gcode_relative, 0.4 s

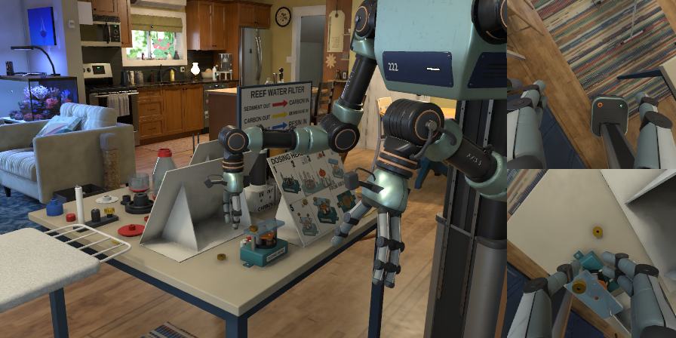R 428 -324 925, 0 0 -100, -5 -100 0, 30, tips 0 -24 145, 12 23 147, -12 23 147. L 368 243 1062, 34 0 -94, 0 -100 0, 126, tips 0 75 145, 12 -74 147, -12 -74 147. Base. Camera 749 845 1386, -30 -92 -25, -95 31 1

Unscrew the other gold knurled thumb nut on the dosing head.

T1 G91 G1 X-31.5 Y17.6 Z18.8 A0.0 B-0.1 C-44.4 S30.3
